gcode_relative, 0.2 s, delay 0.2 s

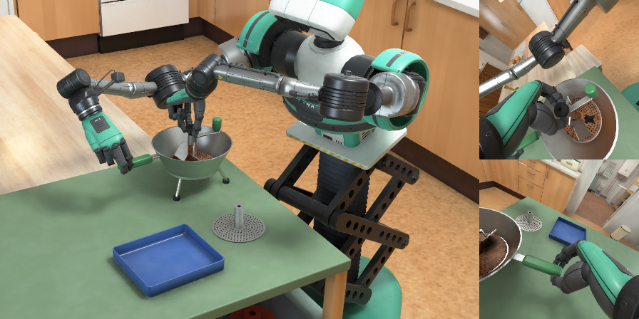R 611 -193 117, -26 8 -96, 25 97 1, 18, tips 15 29 124, 24 62 125, 6 63 125, -10 43 56, -22 42 51. L 417 -163 158, -1 2 -100, 19 98 2, 23, tips 13 -27 124, 25 -66 125, 6 -64 125, -10 -40 61, -21 -40 55. Base. Camera 1641 1143 1034, -65 -60 -47, -69 72 3

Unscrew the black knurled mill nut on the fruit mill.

T1 G91 G1 X0.0 Y0.0 Z0.0 A0.0 B0.0 C0.0 S3.5
T2 G91 G1 X-1.1 Y0.5 Z-0.5 A0.2 B0.1 C18.9 S7.7
T2 M100 (ring) 0.0 0.1 -1.3
T2 M100 (little) -0.3 -0.8 -1.0
